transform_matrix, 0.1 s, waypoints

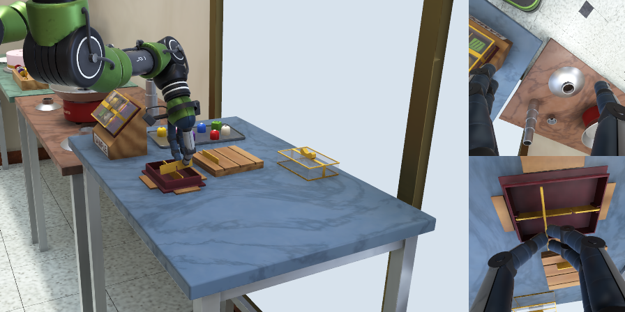R 414 -84 57, 13 7 -99, 15 98 9, 0, tips 0 -7 145, 12 7 146, -12 7 146. L 338 411 204, 0 0 -100, -34 94 0, 126, tips 0 75 145, 12 -74 147, -12 -74 147. Base. Camera -229 -1088 490, 58 74 -34, 79 -61 2
right matrix: -0.979 0.153 0.131 0.414 0.163 0.984 0.071 -0.084 -0.118 0.091 -0.989 0.057; gripper: 0.000; thumb: 0.000 -0.007 0.145; index: 0.012 0.007 0.146; middle: -0.012 0.007 0.146
left matrix: -0.939 -0.343 0.000 0.338 -0.343 0.939 0.001 0.411 0.000 0.000 -1.000 0.204; gripper: 0.126; thumb: 0.000 0.075 0.145; index: 0.012 -0.074 0.147; middle: -0.012 -0.074 0.147
base: 0.000 0.000 0.000

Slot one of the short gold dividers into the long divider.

right matrix: -0.983 0.157 0.091 0.412 0.165 0.983 0.081 -0.084 -0.077 0.094 -0.993 0.050; thumb: 0.000 0.002 0.141; index: 0.012 -0.001 0.143; middle: -0.012 0.001 0.143
left matrix: -0.940 -0.340 0.001 0.339 -0.340 0.940 0.000 0.411 -0.001 0.000 -1.000 0.203
